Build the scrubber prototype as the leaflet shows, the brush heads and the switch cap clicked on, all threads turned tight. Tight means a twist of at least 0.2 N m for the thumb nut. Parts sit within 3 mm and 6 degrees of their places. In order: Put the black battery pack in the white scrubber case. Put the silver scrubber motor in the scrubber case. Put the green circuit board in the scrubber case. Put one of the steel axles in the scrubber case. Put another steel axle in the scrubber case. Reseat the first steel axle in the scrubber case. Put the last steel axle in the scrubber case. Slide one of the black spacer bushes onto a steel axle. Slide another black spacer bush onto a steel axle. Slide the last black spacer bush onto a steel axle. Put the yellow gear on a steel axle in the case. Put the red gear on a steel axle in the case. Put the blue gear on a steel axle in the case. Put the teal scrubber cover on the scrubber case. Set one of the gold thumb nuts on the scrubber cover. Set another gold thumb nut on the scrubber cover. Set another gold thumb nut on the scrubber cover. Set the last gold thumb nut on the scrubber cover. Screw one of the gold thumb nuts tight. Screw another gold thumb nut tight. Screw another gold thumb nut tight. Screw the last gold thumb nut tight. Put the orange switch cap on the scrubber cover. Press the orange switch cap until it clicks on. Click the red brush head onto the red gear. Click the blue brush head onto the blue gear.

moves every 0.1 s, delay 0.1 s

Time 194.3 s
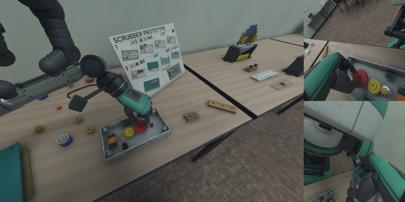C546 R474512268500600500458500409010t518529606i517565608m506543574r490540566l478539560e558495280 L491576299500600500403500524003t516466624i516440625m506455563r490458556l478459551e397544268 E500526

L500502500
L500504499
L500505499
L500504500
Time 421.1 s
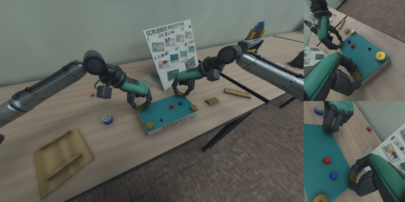C546 R535576338499600500415499553016t513530624i524560624m507563625r490541558l479540553e610542263 L490576318500600500404500472016t516470624i524438625m506440624r491460559l479460554e400552268 E500526

R502503501500521499500 L500502499500521500500r499499498
R502503501500522500500 L500502500500521500500
R501503501500518500500 L500502500500517500500
R501503501500513500500 L500502499499513501500t499475490i497516494m499510496r500498499l500499499
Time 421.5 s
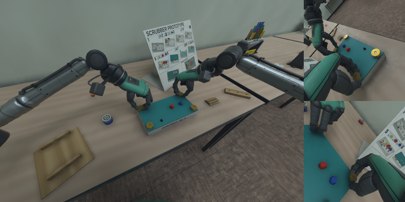C546 R535577338499600500430499571016t512531624i525560624m506563625r490542556l478541551e612542262 L490576318501600501400501494016t517470624i524437625m506440624r490458556l478459552e402551270 E500526

R501503501499509499500t512527490i497491497m499483493r500501500 L500502499499509501500
R502502501499505499500
hold
R502503501500502500500t514527489m499483492 Lt496476491m501509496
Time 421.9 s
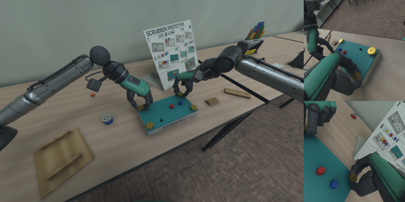C546 R535577338500600500439500579015t510531624i524559624m506563625r490543556l478541551e612541262 L490577318500600500400500508015t519469623i523437625m505441624r490457556l478458551e404552272 E500526

hold
hold
R502502502499495500500t510518494i498494498m500489495 L500501499500495500500t497484495i499511497m500506498
R502501502499489500500t502504499i499498499m500497499 L500500499500488500500t499496499i500503499m500501499
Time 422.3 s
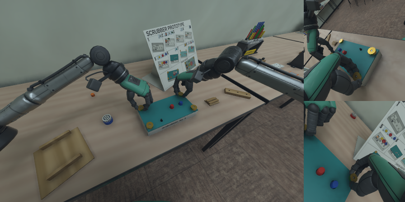C546 R535577338499600501440499580015t511531623i524560624m505563625r490543556l478541551e612541262 L490576318500600500400500508015t518469624i523437625m506441624r490457556l478458551e404552272 E500526

R501499502500485500500t499499500i500501500m500501500 L500499499500484501500t500501500i500499500m500499500
R501497501500483500500t499499500i500501500m500502500 L500497499500482501500i499499500m500499500
R501494501500482500500t499499500i500502500m500502500 L500493499500482500500t501501500i499498500m500499500
R501490500500483500500t499498500i500502500m500503500e496495506 L500491499500483500500t501501500i500498500m500498500
